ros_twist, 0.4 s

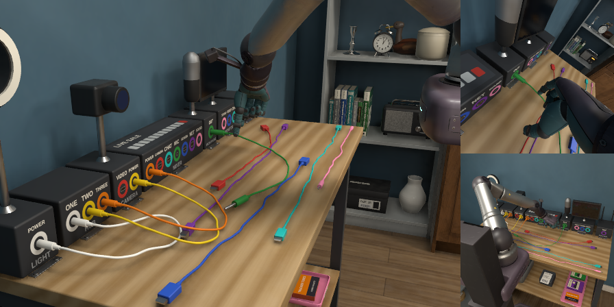R 565 -78 884, 20 4 -98, 19 -98 -1, 50, tips 15 4 125, 15 94 126, 6 43 74, -10 40 66, -21 39 60. Base. Camera 184 998 1196, 33 -89 -32, -94 -35 0

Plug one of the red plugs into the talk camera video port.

twist: {linear: {x: -0.031, y: 0.183, z: -0.022}, angular: {x: 0.10, y: -0.16, z: 1.27}}
gripper: {position: 0.024}
thumb: {thumb_x: 0.000, thumb_y: 0.040, thumb_z: 0.001}
index: {index_x: 0.000, index_y: -0.036, index_z: 0.000}
middle: {middle_x: 0.000, middle_y: 0.000, middle_z: 0.000}
ring: {ring_x: 0.000, ring_y: 0.000, ring_z: 0.000}
little: {little_x: 0.000, little_y: 0.000, little_z: 0.000}
cmd_vel: {linear: {x: 0.000, y: 0.000}, angular: {z: 0.000}}
